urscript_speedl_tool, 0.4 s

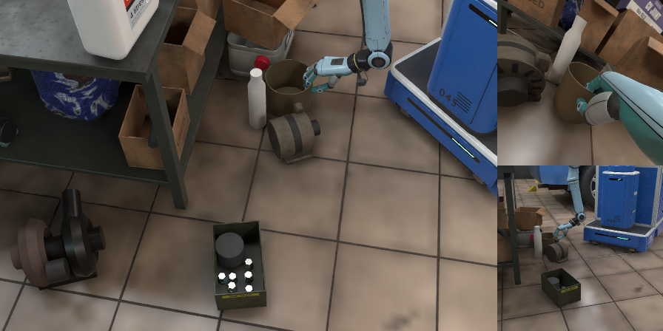R 181 1516 1361, -28 96 -3, -92 -26 29, 0, tips 25 75 133, 25 86 151, 5 87 152, -15 94 146, -36 91 131. Camera 1604, -3 82 57, 100 4 0

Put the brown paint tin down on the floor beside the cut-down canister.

speedl(in_tool([0.000, 0.000, 0.000, 0.00, 0.00, 0.00]), a=5)
rq_move(182)
set_thumb([0.001, -0.110, 0.066])
set_index([-0.003, 0.071, 0.007])
set_middle([0.002, 0.064, 0.012])
set_ring([0.007, 0.066, 0.005])
set_little([-0.002, -0.057, 0.005])
